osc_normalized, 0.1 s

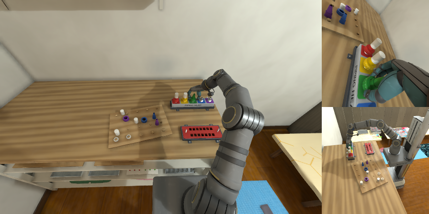R 597 -70 65, 0 0 -100, 57 82 0, 28, tips 14 18 104, 20 59 106, 5 59 105. Base. Camera 21 156 583, 70 -2 -72, -3 -100 0

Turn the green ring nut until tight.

[0.003, -0.001, -0.001, -0.004, 0.010, -0.108, 0.69, 0.000, 0.000, 0.000, 0.000, 0.000, 0.000, 0.000, 0.000, 0.000, 0.000, 0.000, 0.000]
